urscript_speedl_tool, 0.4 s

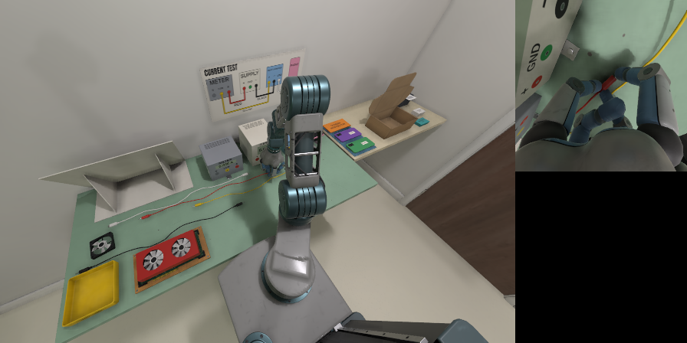R 57 714 564, -8 100 -3, 29 0 -96, 2, tips 0 -12 159, 45 0 158, 0 9 157, 23 0 98. Base. Head -28 51. Camera 737, 0 78 62, 100 0 0

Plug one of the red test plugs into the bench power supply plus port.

speedl(in_tool([0.000, 0.000, -0.001, 0.00, 0.00, 0.00]), a=5)
rq_move(255)
set_thumb([0.000, 0.011, -0.005])
set_index([0.000, 0.000, 0.000])
set_middle([0.000, 0.000, 0.000])
set_ring([0.000, 0.000, 0.000])
set_base([0.000, 0.000, 0.000])
set_head([0.00, 0.00])
